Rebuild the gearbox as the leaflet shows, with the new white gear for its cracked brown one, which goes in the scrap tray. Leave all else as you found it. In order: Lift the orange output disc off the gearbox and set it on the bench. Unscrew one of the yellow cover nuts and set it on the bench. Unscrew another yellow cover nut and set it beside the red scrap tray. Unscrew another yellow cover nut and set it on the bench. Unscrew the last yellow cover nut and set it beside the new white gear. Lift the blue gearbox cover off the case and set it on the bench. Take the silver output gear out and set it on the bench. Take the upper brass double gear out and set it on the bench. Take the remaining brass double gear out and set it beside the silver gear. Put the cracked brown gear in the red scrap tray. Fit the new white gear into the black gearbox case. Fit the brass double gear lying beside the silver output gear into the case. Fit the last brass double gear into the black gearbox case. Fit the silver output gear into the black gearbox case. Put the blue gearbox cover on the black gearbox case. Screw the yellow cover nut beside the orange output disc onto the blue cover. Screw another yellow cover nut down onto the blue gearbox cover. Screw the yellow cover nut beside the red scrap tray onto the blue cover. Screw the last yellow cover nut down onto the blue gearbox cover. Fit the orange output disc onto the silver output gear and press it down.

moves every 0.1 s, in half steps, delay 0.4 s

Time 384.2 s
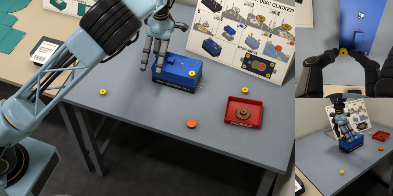C553 R495792524500600500463500407022t500476676i530625657m500521678r470625656e467666427

Rt500517493i500492507m500478490r500493506
Rt500516494i500492506m500478491r500492506
Ri500492506r500492506
Ri500492506r500492506
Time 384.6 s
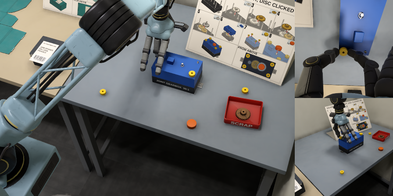C553 R495792524500600500463500407019t500477676i530623659m500519678r470622659e467666427

Ri500492505r500492505
Ri500497502r500497502
Ri500505496r500509494
Ri500509494r500509494
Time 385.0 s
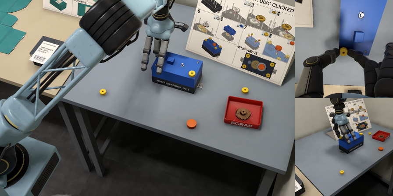C553 R495792524500600500463500407018t500477675i530613666m500519678r470613666e467666427

Ri500509494r500509494
Ri500507494r500506495
Ri500503497r500506495
Ri500503497
